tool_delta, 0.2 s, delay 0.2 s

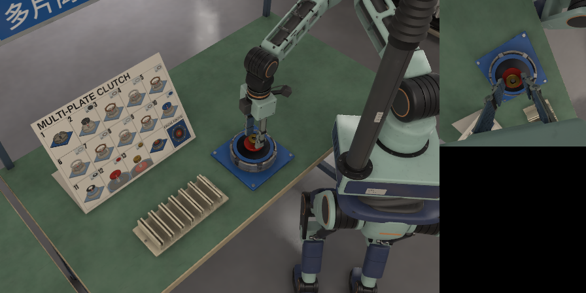R 105 1030 877, 0 100 0, 48 0 -87, 45. Base. Camera 1130, 0 78 63, 100 0 0

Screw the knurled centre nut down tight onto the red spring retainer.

R500500500500500489475 B500500500
